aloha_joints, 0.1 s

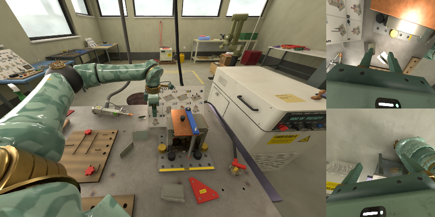R joints 49 120 -53 129 -101 84 -74, 267 -480 251, -1 0 -100, -91 42 1, 110. L joints 111 58 -103 99 -117 105 -46, 498 329 254, 1 0 -100, -80 -60 -1, 42. Torso joints 310. Base. Head 33 37. Camera 150 47 610, 67 44 -60, 55 -84 0
[1.933, 1.013, -1.790, 1.728, -2.050, 1.838, -0.801, 0.39, 0.850, 2.088, -0.921, 2.256, -1.764, 1.461, -1.297, 1.00, 0.310, 0.000, 0.000, 0.000, 0.580, 0.646]

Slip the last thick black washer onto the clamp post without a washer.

[1.914, 1.218, -1.814, 1.919, -2.097, 1.804, -0.785, 0.39, 0.850, 2.088, -0.921, 2.256, -1.765, 1.461, -1.296, 1.00, 0.310, 0.000, 0.000, 0.000, 0.580, 0.646]
